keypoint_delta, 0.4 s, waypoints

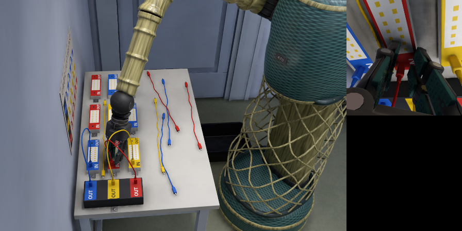R -172 1169 1027, -13 94 -30, 92 0 -40, 24. Camera 1219, 3 68 74, 100 -4 0

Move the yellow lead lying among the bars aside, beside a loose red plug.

R500492504496501502504501498
